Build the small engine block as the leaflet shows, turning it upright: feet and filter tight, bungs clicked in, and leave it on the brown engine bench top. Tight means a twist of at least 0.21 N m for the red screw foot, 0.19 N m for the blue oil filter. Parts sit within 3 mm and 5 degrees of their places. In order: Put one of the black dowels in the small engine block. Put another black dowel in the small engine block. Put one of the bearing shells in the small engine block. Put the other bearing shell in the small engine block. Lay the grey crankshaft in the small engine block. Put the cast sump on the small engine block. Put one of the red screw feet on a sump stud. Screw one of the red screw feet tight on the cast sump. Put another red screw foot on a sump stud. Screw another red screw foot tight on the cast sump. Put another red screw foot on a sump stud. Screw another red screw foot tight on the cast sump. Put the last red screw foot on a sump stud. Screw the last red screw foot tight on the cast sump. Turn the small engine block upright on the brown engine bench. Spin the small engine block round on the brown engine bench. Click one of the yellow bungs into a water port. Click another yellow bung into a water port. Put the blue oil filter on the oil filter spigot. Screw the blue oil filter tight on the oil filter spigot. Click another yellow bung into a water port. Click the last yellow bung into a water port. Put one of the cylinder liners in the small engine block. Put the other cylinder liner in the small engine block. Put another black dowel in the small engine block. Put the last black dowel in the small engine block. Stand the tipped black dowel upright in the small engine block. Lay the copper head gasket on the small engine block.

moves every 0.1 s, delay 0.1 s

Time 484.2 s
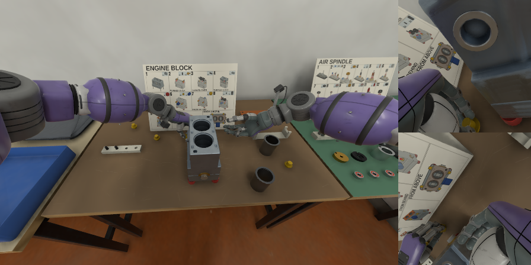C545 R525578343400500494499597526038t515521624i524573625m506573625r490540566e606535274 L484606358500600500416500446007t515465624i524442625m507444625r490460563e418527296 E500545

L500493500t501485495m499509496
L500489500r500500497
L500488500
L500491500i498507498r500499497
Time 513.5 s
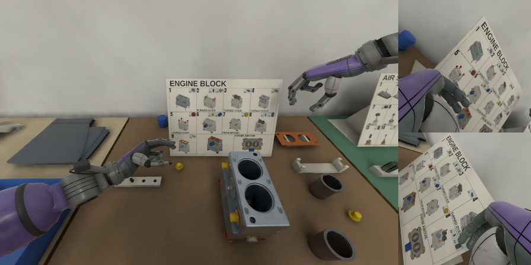C545 R577553339500600500430500571038t515520624i524573625m506574625r490540566e618522255 L474579314600508499499490400061t515491624i524414625m506415625r490460566e377553240 E500545

L481501524507507516500
L482501523507507515500
L484501524507508515500
L484501525507508516500
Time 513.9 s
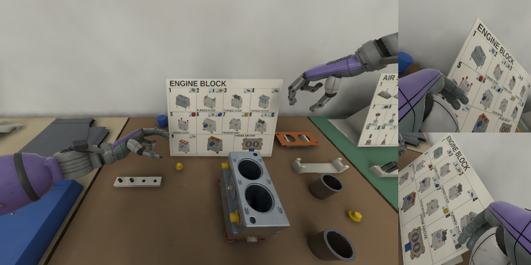C545 R577553339500600500430500571038t515520624i524573625m506574625r490540566e618522255 L466581324595530490490500401067t515494624i524412625m506412625r490460566e377542249 E500545

L485501524507508516500
L485501524508508516500
L487501525508508516500
L489501526507507516500
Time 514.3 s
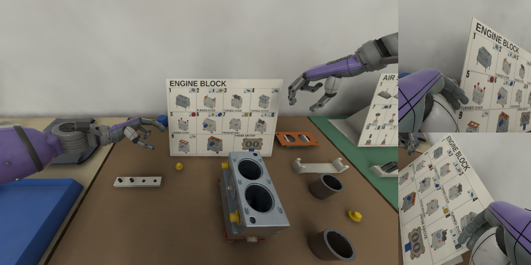C545 R577553339500600500430500571038t515520624i524573625m506574625r490540566e618522255 L460582333586549484479506402067t515494624i524412625m506412625r490460566e378538256 E500545

L491501526507507515500
L492501526508508515500
L493502526508508516500
L495502527507508516500
